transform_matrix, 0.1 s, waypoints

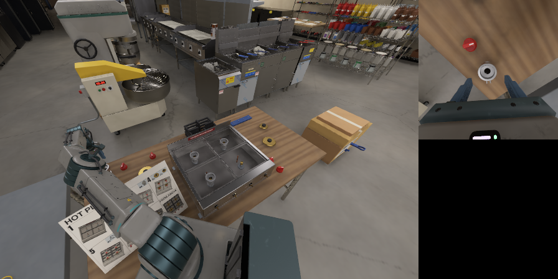R 693 -343 119, 1 2 -100, -16 99 1, 74. Base. Head -78 44. Camera -59 70 858, 15 -70 -70, -98 -22 0
matrix: -0.986 -0.164 0.007 0.693 -0.164 0.986 0.016 -0.343 -0.009 0.015 -1.000 0.119; gripper: 0.074
base: 0.000 0.000 0.000
head: -1.353 0.773

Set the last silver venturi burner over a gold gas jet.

matrix: -0.987 -0.163 0.008 0.692 -0.162 0.987 0.016 -0.343 -0.011 0.014 -1.000 0.120
head: -1.342 0.774
